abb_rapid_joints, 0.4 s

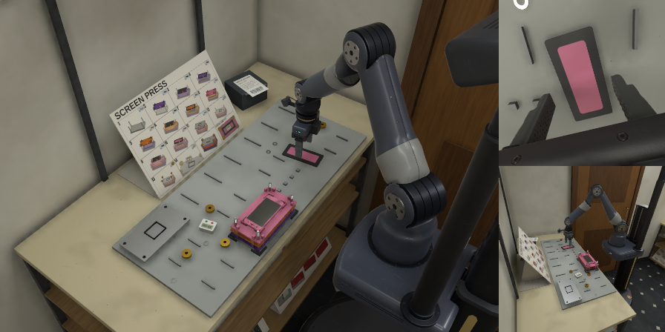R joints 26 47 88 -1 44 -34, 477 -204 57, 0 -1 -100, 15 -99 1, 70. Torso joints 556. Base. Camera -94 852 1153, 42 -57 -71, -80 -60 -1
MoveAbsJ [25.8,47.1,88.2,-0.9,44.1,-33.8], vmax, fine, tool0;
g_MoveTo 70.4;
Set_torso [555.7];
Set_base [0.0,0.0,0.0];

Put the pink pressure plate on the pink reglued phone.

MoveAbsJ [25.9,51.0,87.6,-0.6,41.4,-33.7], vmax, fine, tool0;
Set_base [0.2,-0.1,0.0];
